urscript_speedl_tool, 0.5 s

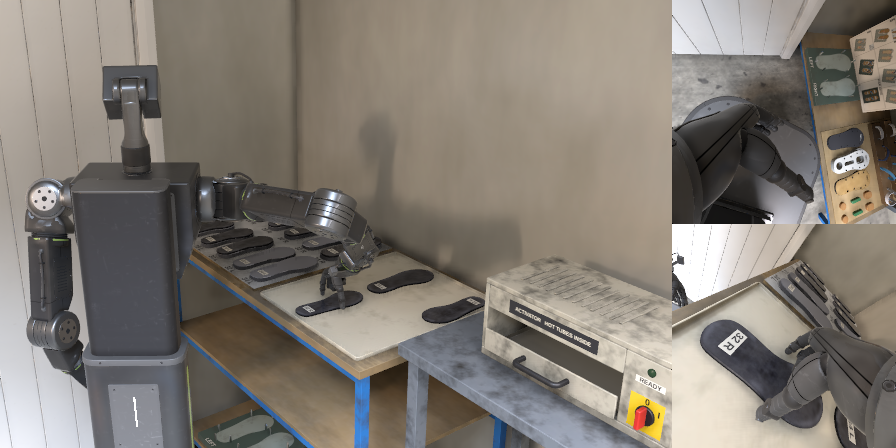R -8 942 1910, -3 100 1, -57 -3 82, 54, tips 13 -6 104, 13 84 105, 5 37 62, -8 34 56, -18 32 50. L -468 1334 1886, 88 48 -1, 40 -75 -52, 81, tips 13 10 103, 18 -89 104, 3 -90 105, -10 -90 102, -24 -88 86. Base. Camera 1804, 0 36 93, 100 0 0

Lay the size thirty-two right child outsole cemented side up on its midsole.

speedl(in_tool([0.002, -0.001, 0.024, 0.00, 0.00, 0.00]), a=5) # right
rq_move(140) # right
set_thumb([-0.001, 0.018, 0.001]) # right
set_index([0.000, -0.027, 0.002]) # right
set_middle([0.000, 0.000, 0.000]) # right
set_ring([0.000, 0.000, 0.000]) # right
set_little([0.000, 0.000, 0.000]) # right
speedl(in_tool([-0.001, 0.000, -0.001, 0.00, 0.00, 0.00]), a=5) # left
rq_move(0) # left
set_thumb([0.000, 0.000, 0.000]) # left
set_index([0.000, 0.000, 0.000]) # left
set_middle([0.000, 0.000, 0.000]) # left
set_ring([0.000, 0.000, 0.000]) # left
set_little([0.000, 0.000, 0.000]) # left
set_base([0.000, 0.000, 0.000])
